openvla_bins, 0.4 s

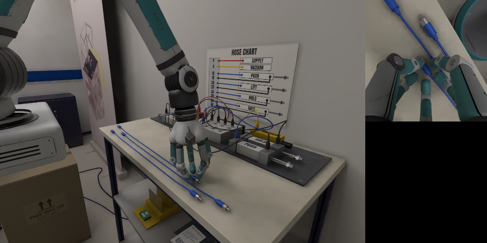R 30 141 539, 13 98 15, -60 -4 80, 28, tips 0 -22 147, 21 -7 147, 13 18 147, -13 18 147, -21 -7 147. Base. Camera 324, -1 -95 -30

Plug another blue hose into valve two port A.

128 134 130 128 128 128 44 128 128 128 128 128 128 128 128 128 128 128 128 128 128 128 128 128 128
